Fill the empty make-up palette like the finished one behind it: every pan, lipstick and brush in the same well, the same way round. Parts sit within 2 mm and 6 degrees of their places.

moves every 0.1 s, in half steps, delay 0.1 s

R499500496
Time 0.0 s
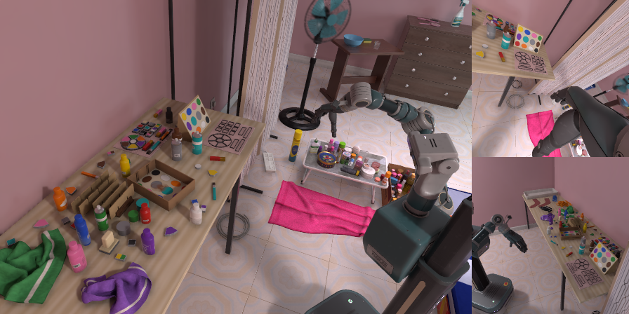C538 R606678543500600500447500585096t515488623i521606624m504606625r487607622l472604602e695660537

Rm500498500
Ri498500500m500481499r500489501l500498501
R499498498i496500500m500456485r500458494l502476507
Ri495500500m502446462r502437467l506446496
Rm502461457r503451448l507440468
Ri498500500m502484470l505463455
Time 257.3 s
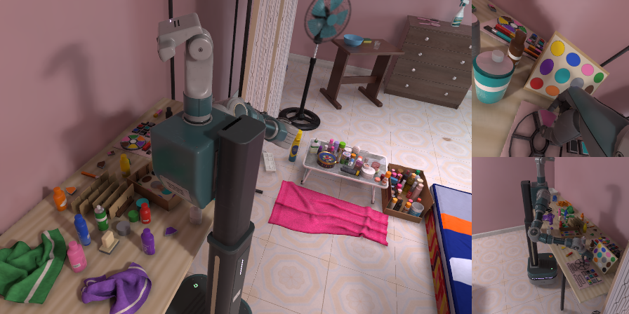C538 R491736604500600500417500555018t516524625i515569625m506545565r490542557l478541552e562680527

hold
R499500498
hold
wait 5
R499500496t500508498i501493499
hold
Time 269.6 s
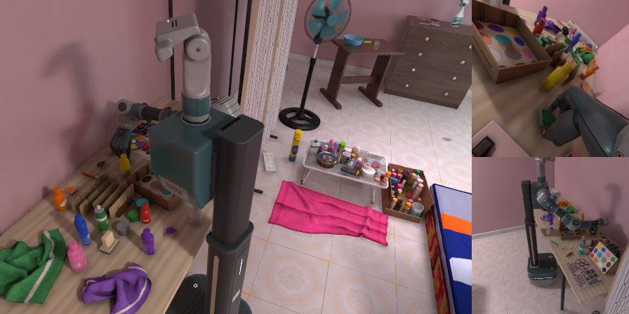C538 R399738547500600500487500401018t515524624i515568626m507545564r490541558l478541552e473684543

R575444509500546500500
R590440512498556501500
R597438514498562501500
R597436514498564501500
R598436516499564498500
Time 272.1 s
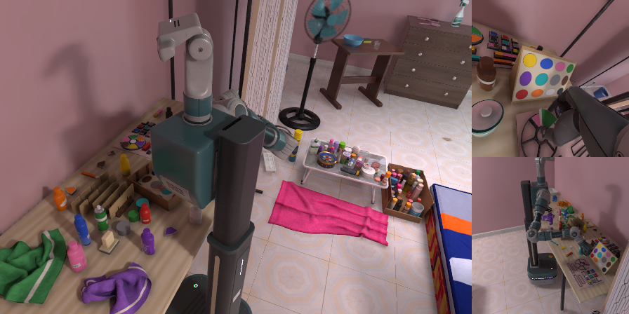C538 R492723600499600500456500590018t515524624i515568626m507545564r490542558l478541552e560687519

R526552540501534497500
R517546526502524499500
R509532514502514499500
R504522505
R500512500
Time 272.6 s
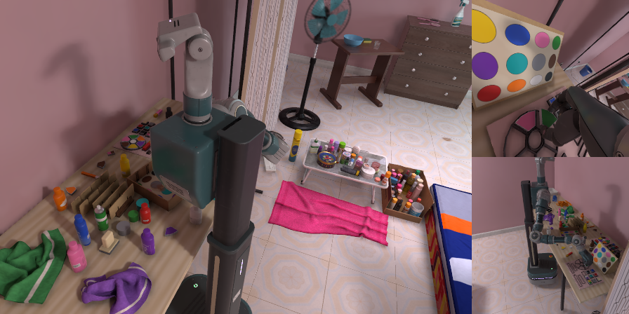C538 R499735610500600500482500598018t515524624i515568626m507545564r490541558l478541552e554693520

R501508497
hold
hold
hold
R499500498
R501502497
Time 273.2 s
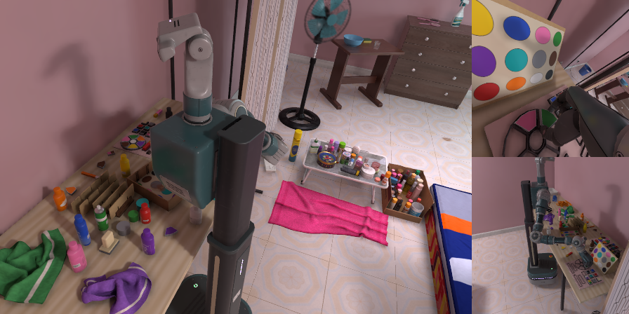C538 R499737611500600500482500598018t515524624i515568626m507545564r490541558l478541552e553694519

hold
R501502497500502500500
R499504498
R499506496
R499504498
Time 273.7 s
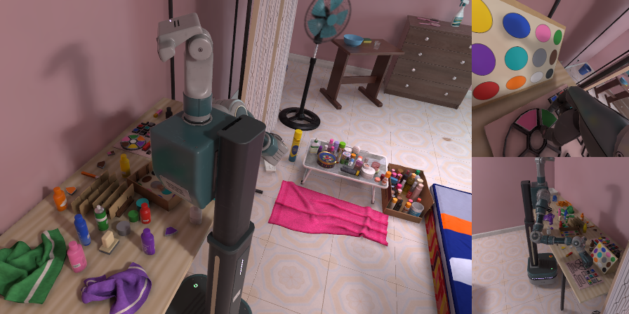C538 R499738611500600500483500599018t515524624i515568626m507545564r490542558l478541552e553694519

R501502497
R501502497
hold
R499500498
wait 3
Rt501507499i501493499r500501499
Rt500503500i500497500
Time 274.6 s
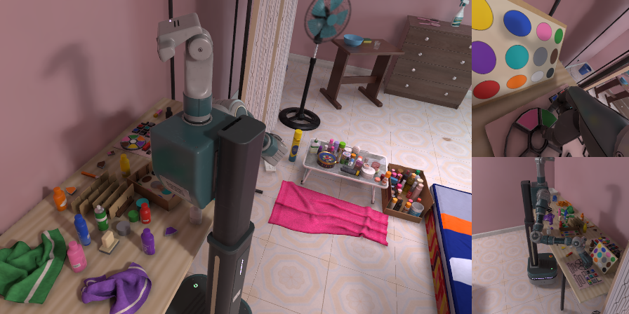C538 R499739611500600500483500599018t514524624i515568626m507545564r490542558l478541552e553695519

Rt500499500i500501500r500499500
Rr500499501
Rt500498500i500501500
Rt500497500i500502500
Rt500496500i500503500
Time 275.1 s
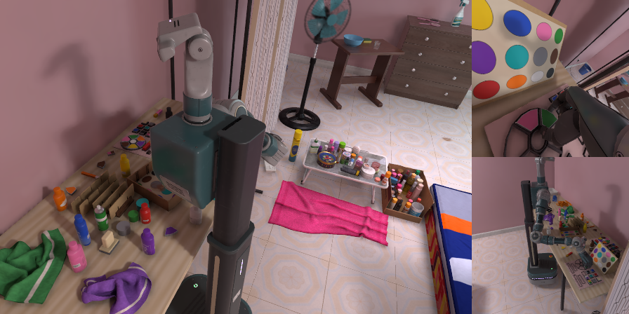C538 R499739611500600500483500599020t514522624i515570626m507545564r490541558l478541552e553695519

Rt500496500
hold
Rt500499500m500500501
Rt500502500i500501500m500499505r500500503l500499504
Rt501502500m500500506r500500504
R499496498m500500506r500499503l500499502
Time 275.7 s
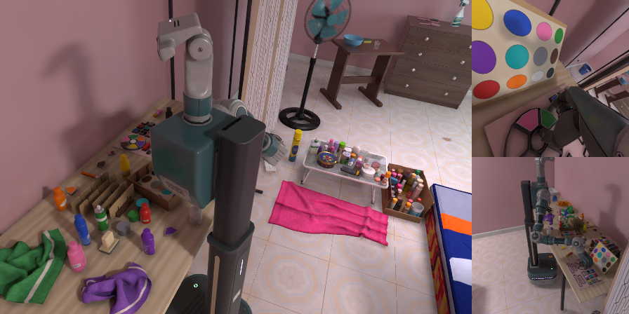C538 R499739611500600500483500599025t514519624i515573626m507544566r490541559l478541553e553695519

Rm499499505r500500502l501498503
Rm499500502r500500502
R499496498m500500502r500500502
Rr500500502l500500502
R499494498r500500502
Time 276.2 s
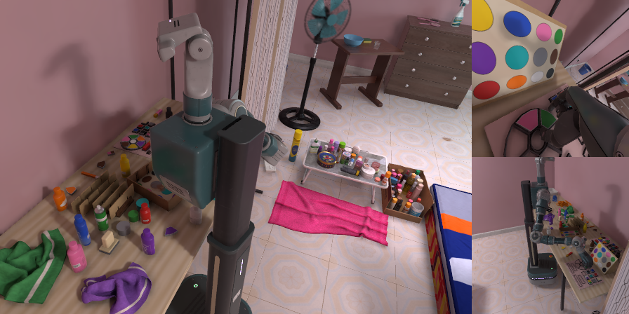C538 R499738611500600500483500599024t515520624i515574626m506544573r490541564l479538558e553695519

R501492497m500500501
R501488497
R499486498
R499488498
R499494498
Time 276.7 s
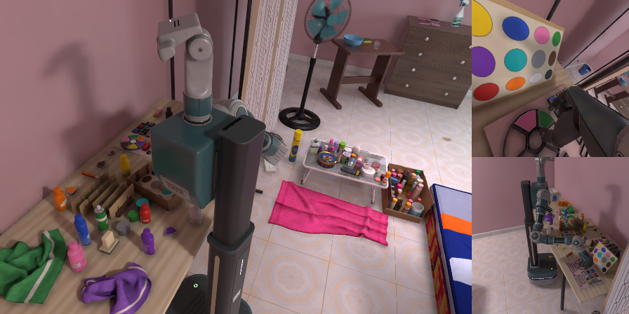C538 R499736611500600500483500599024t515520624i515574626m507544574r490541565l478539559e553694519

hold
hold
R499484498t500504500i500496499
R496468495500498500500t500503500i500494499
R482454485t500506499i501491498m500500497r500500498l501501498e508484512
R467450469500496500500t500499500i500501500m499500500r500499501l500500501
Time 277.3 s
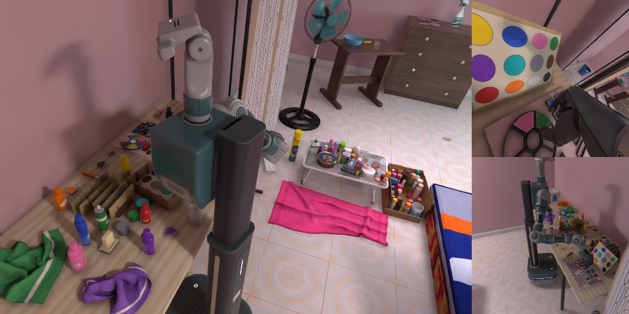C538 R499732610500600500482500598019t515523624i515569625m507544574r490541565l479539559e554693520

R447446454500492500500t500503500i500498500r500499500l500500501
R434442446500490500500t500500501i500502501m500500502r500500501
R425440440500490500500t500502500i500498500
R423440439498490501500t500499500i500501500
R421440440498490501500
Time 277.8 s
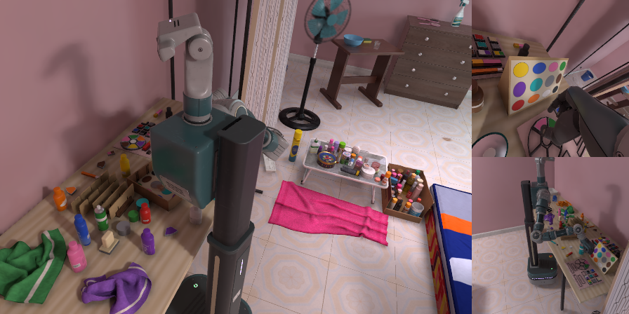C538 R484718598500600501476499597016t515525624i515568625m506543574r490540566l478539560e553691523

R420444442500490500500e473486545
R413462440500488500500
R408482438498488501500
R402498440498488501500
R399504445500488500500
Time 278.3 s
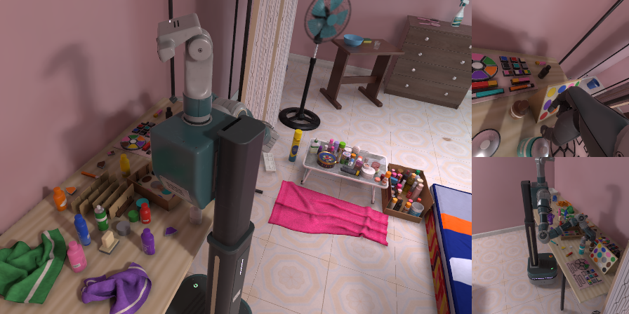C538 R462709583500600500467500594017t515524624i515569625m506544574r490540566l478539560e545690533

R396514448500488500500
R398522452501488502500
R399528456499488503500
R398530460498488501500
R396532465500488500500
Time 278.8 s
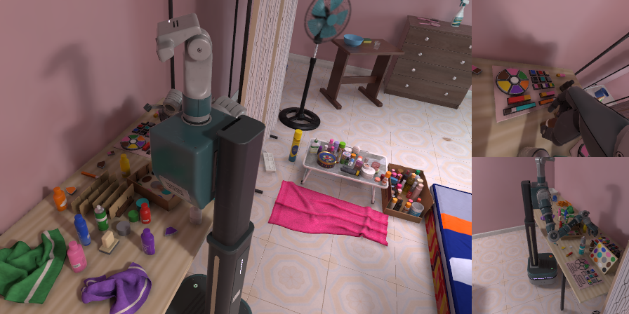C538 R436714572500600500457500590017t515524624i515569625m506544574r490540566l478539560e525696538

R394532468501488502500
R396532471501490502500
R396532473501490502500
R395532476503490501500
R394530478503490501500
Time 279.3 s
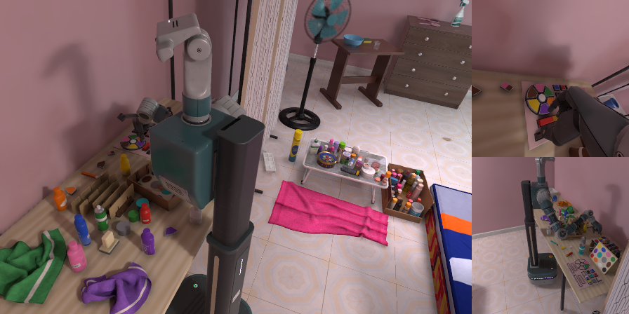C538 R409723565500600500449500586017t515524624i515569625m506544574r490540566l478539560e502701535

R399530481500490500500
R406528485500490500500
R418526487501492502500
R429522490501494502500
R446524490501494502500
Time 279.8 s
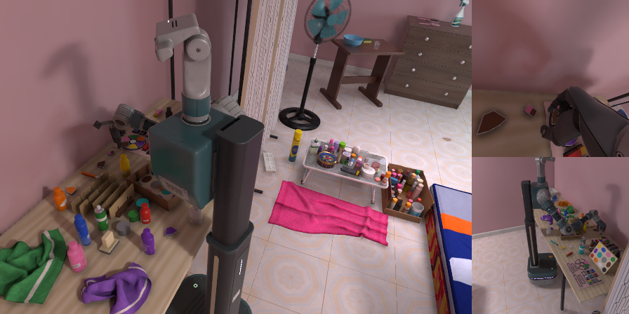C538 R385730561501600500442501581017t515524624i515569625m506544574r490540566l478539560e481701530

R462524494
R482524496
R492518496
R501512497
R501504497
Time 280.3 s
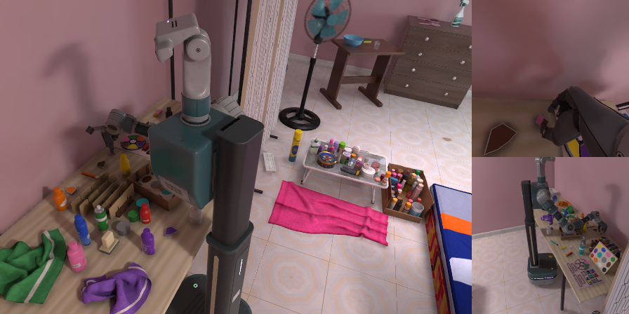C538 R377736560500600500440500580017t515524624i515569625m506544574r490540566l478539560e474700528

hold
hold
R501500497500504500500
R504502494500510500500e497498499
R506506494500514500500
R504508494500510500500
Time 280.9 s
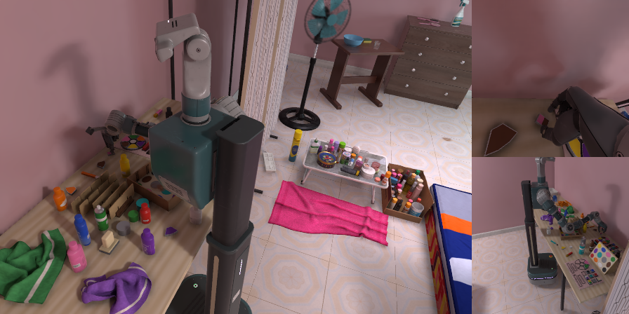C538 R378737560500600500443500582017t515524624i515569625m506544574r490540566l478539560e474700527

R503512495
R501512497
R501512497
R499510498
R499510498
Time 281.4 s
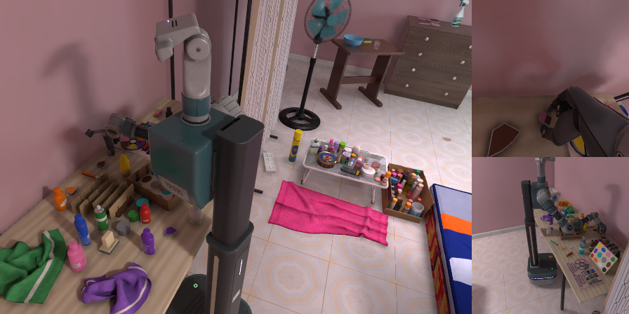C538 R378740560500600500447500584017t515524624i515569625m506544574r490540566l478539560e474701526

R501510497
R501510497
R501510497
R501498497
hold
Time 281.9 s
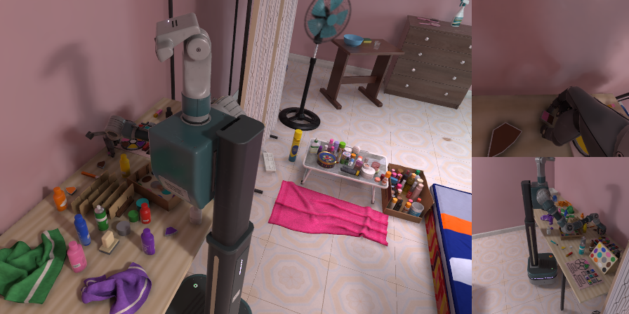C538 R378742560500600500446500584017t515524624i515568625m506544574r490540566l478539560e474701525

hold
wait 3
Rt500501500
Rt500505500i500497500
hold
Rt500504500i500496500
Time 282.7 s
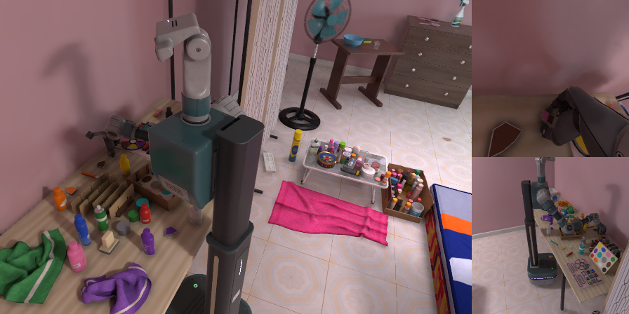C538 R378742560500600500446500584016t515526624i515568625m506544574r490540566l478539560e474701526

Rt500504500i500496500
Ri500496500
Rt500503500i500496500
Rt500499500i499500500
Rt500504499i500496499m500500499r500500499l500500499
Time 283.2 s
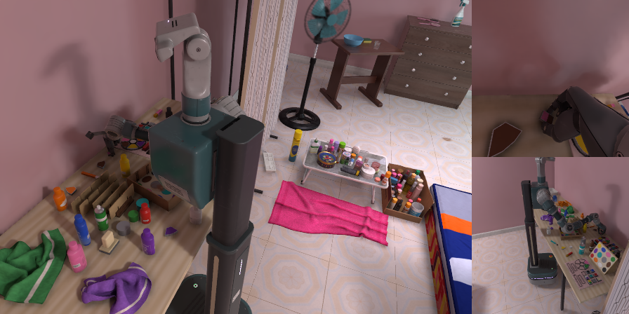C538 R378742560500600500446500584008t515531624i515564626m506544574r490540566l478539560e474701526

Rt501507498i501494498m500500497r500500497l501500497
hold
Ri501494498m500500497r500500497l501501497
Rm500500497r500500497
Rt500506499m500500497r500500497l500500498
Rm500500497r500500497l500500498
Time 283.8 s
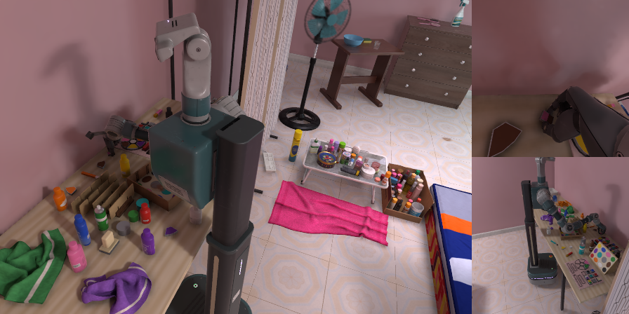C538 R378742560500600500446500584007t515532624i516563625m506544570r490540562l479540556e474701525

hold
Rm500500497r500501498l500501498
hold
R499498498
Rm500501499r499501499l500501499
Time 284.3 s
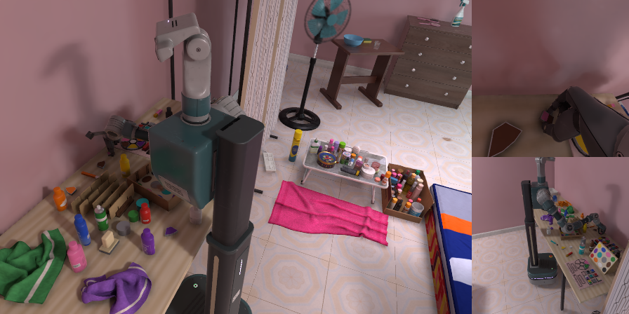C538 R378742560500600500446500584007t515532624i516563625m507544566r491541558l479541553e474701526

hold
R501498497
R501486497
R504472499
R522460501500498500500
R546460504500494500500
R573460510500492500500
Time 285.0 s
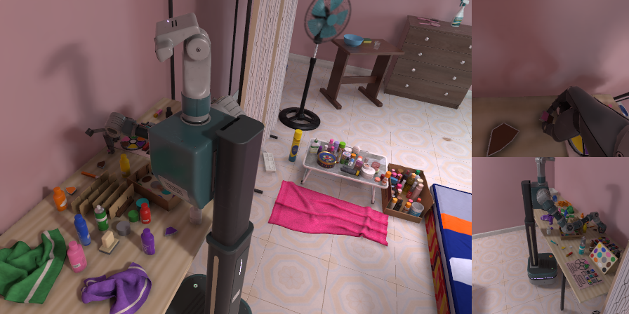C538 R380737560500600500446500584007t515532624i516563625m507545565r490542557l478541552e475701527

R593460513500490500500
R605460518500488500500
R609460518500486500500
R609460518500486500500
R608458521499486498500
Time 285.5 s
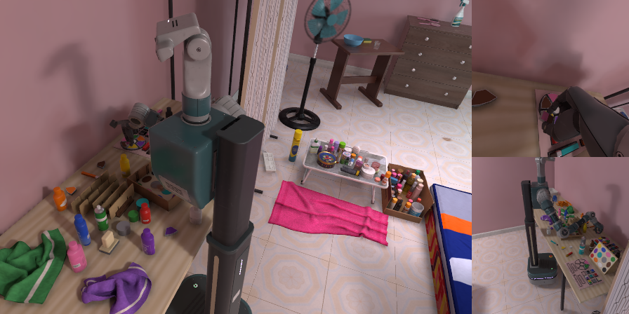C538 R403727564499600500438500579007t515532624i516563625m507545565r490542557l478541552e498702534

R609460523499486498500e612460532
R607460525499488498500
R608460527498488501500
R607458530498486501500
R606460534500486500500
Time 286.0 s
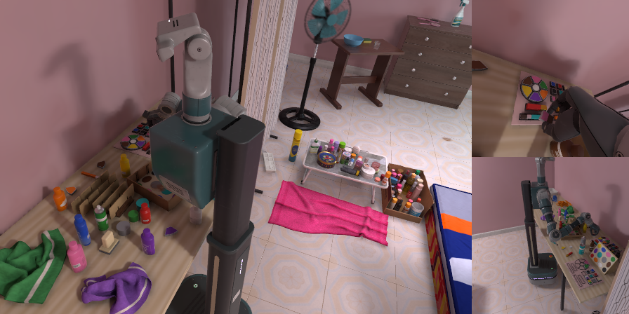C538 R430717570500600500430500571007t515532624i516563625m507545565r490542557l478541552e527692541

R605464537500486500500
R606474539500486500500e596444479
R605484543500486500500e582470460
R607498549499486498500e564492451
R606508553499486498500
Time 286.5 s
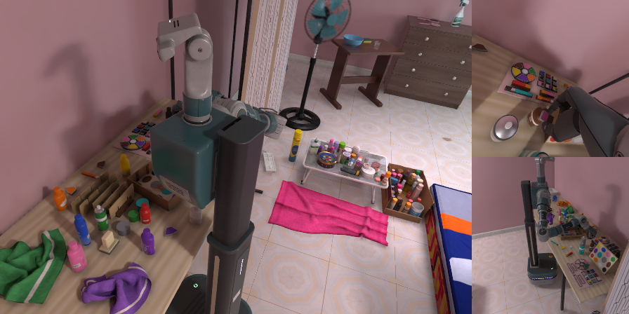C538 R457709580499600500421499561007t515532624i516563625m507545565r490542557l478541552e553677538

R602522554502486499500
R598534554502488499500
R592542556502488499500
R590544556499486498500
R589546559500486500500
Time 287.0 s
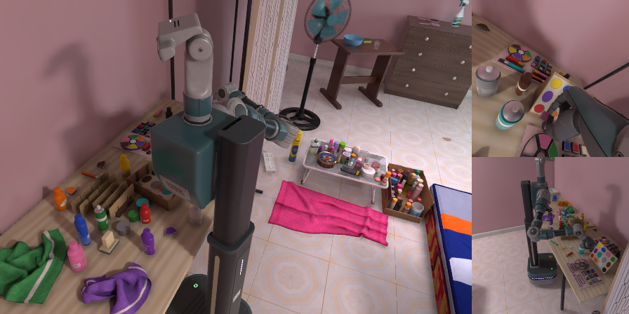C538 R482715594499600500414500551007t515532624i516563625m507545565r490542557l478541552e562679527

R588546561502486499500
R585544560502486499500
R580540558501486497500
R572536552501488497500
R562532547502490499500t501507498i501495499r500501500
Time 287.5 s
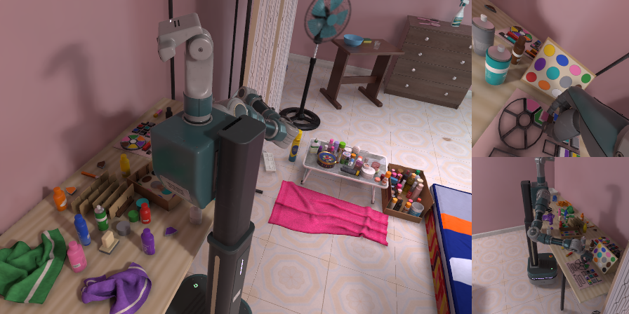C538 R504727610499600499408500540007t515532624i516563625m507545565r490542557l478541552e561679528

R548528537502492499500
R536528526
R521526514501496497500
R510520505
R502512499
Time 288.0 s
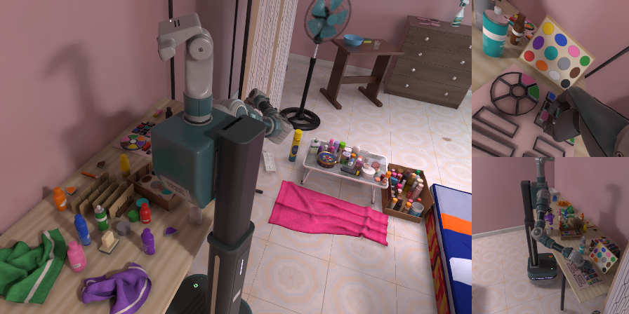C538 R516735619500600500406500534007t515533624i516563625m507545565r490542557l478541552e556678534

R499506498
hold
hold
hold
R499500496
R499502496
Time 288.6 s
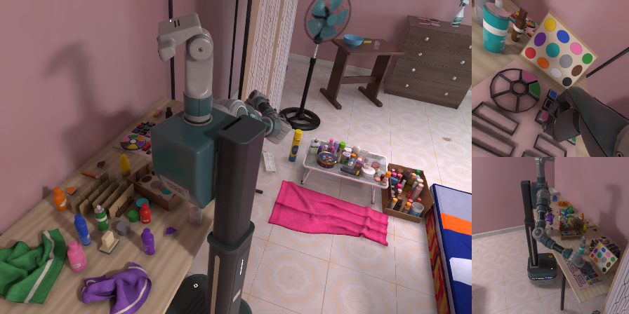C538 R516737619500600500406500534007t515533624i516563625m507545565r490542557l478541552e555679534

R499504496
R499504496
R499504496
R499504498
R499504498
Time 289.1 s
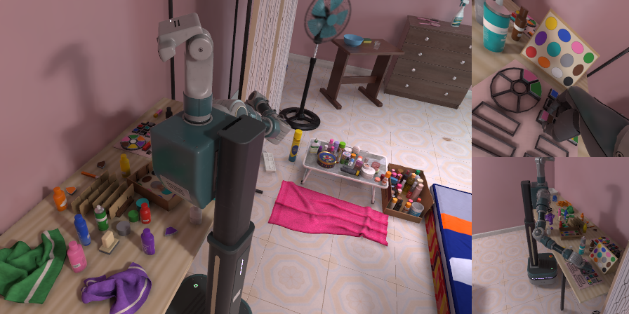C538 R516738619500600500406500534007t515533624i516563625m507545565r490542557l478541552e555679534

R499504498
R499498498
hold
hold
hold
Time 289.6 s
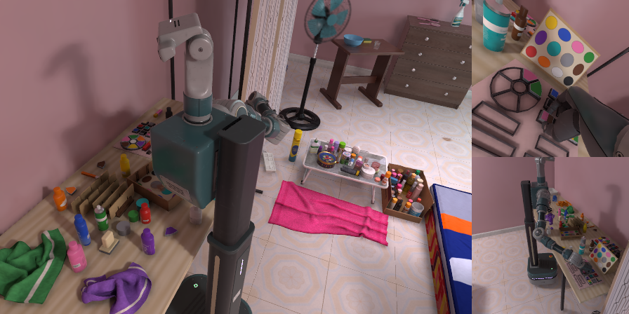C538 R516739619500600500406500534007t515532624i516563625m507545565r490542557l478541552e554680534

hold
hold
R501498496t500505499i500495499
Rt500502500i500498500
Rt500499500i500501500
Rt500499500
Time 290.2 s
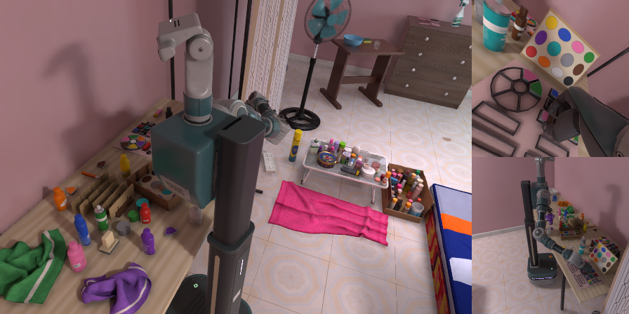C538 R516739619500600500406500534008t515532624i515564625m507545565r490542557l478541552e554680534

Rt500498500i500502500
Rt500498500
hold
Rt500498500m500500501r500499501l500499501
hold
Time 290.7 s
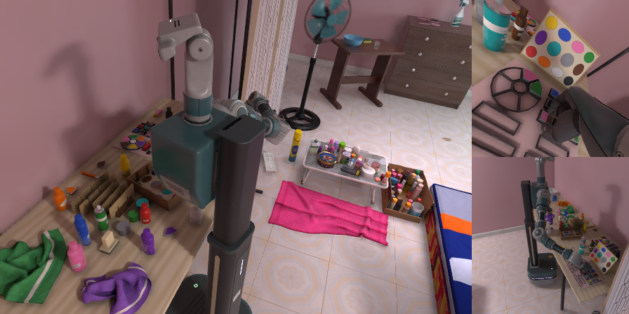C538 R516739619500600500406500534012t515528624i516566626m507545565r490542558l478541552e554680534

R501498496r500500501l500500501
hold
Rm500500502r500500502l501500502
R501496497t500499500m500501503l500500503
Rm500499506r500500502l501498505
R501496497r500500502
R501494496m499500502r500500502l501499503
